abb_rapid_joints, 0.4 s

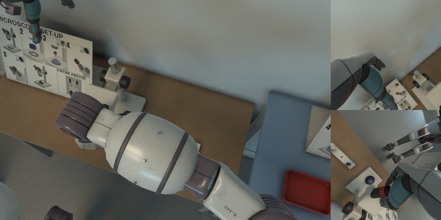R joints 147 44 -83 134 -68 77 69, 514 -7 332, 60 47 -65, -69 -12 -72, 25, tips 21 27 153, 22 89 154, 9 56 79. L joints 151 53 -75 113 -94 98 -121, 666 193 497, 0 0 -100, -100 0 0, 119, tips 21 14 152, 30 -130 154, 6 -130 154. Torso joints 287. Base. Camera 346 -333 1107, 35 18 -92, 48 -88 1
T_ROB_R: MoveAbsJ [147.4,43.9,-82.8,134.3,-67.8,77.1,68.9], vmax, fine, tool0;
T_ROB_R: g_MoveTo 25.2;
T_ROB_R: Set_thumb [21.2,26.9,153.0];
T_ROB_R: Set_index [22.1,89.1,154.3];
T_ROB_R: Set_middle [8.8,56.0,78.8];
T_ROB_L: MoveAbsJ [151.0,52.6,-74.8,112.8,-94.4,98.1,-121.0], vmax, fine, tool0;
T_ROB_L: g_MoveTo 119.0;
T_ROB_L: Set_thumb [21.5,13.6,151.9];
T_ROB_L: Set_index [29.9,-129.6,153.6];
T_ROB_L: Set_middle [5.8,-130.1,154.5];
Set_torso [287.1];
Set_base [0.0,0.0,0.0];

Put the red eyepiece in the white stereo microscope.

T_ROB_R: MoveAbsJ [149.0,45.7,-80.5,135.4,-64.5,78.7,69.0], vmax, fine, tool0;
T_ROB_R: g_MoveTo 33.3;
T_ROB_R: Set_thumb [21.2,21.4,152.9];
T_ROB_R: Set_index [21.0,94.3,154.3];
T_ROB_R: Set_middle [8.8,55.1,91.2];
T_ROB_L: MoveAbsJ [151.0,52.6,-74.8,112.9,-94.4,98.1,-121.0], vmax, fine, tool0;
Set_base [0.0,0.1,0.0];
